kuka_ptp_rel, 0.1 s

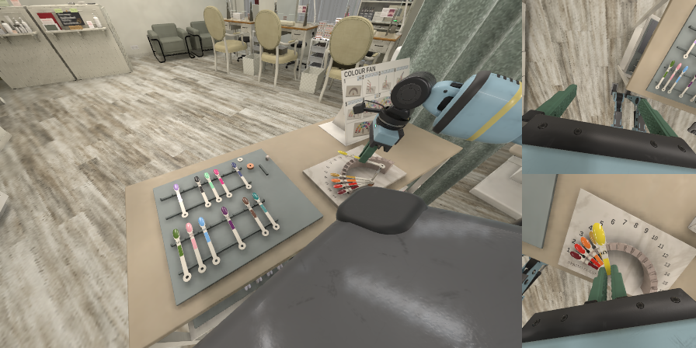R joints 121 107 -88 114 93 -86 -23, 330 -559 118, 8 6 -99, 50 -87 -1, 9. L joints 146 59 -85 114 -67 108 -120, 422 287 301, 0 0 -100, 0 -100 0, 110. Torso joints 345. Base. Head -37 47. Camera 198 -48 485, 54 -41 -73, -61 -79 0

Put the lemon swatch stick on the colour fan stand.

R: PTP_REL {A1 -0.54, A2 0.03, A3 -0.71, A4 0.10, A5 -0.36, A6 1.19, A7 0.01}
R: GRIP(0.0)
